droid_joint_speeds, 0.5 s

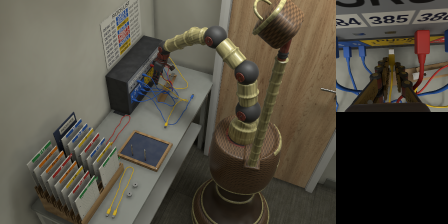R joints 32 13 39 77 8 37 -25, 611 -338 915, 25 -6 -97, -23 -97 0, 13. Torso joints 159. Camera 165 1292 2308, 16 -69 -71, -98 -22 0

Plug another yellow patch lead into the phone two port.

[-0.01, 0.08, -0.04, -0.09, 0.00, 0.08, -0.03, 1.00, 0.000]
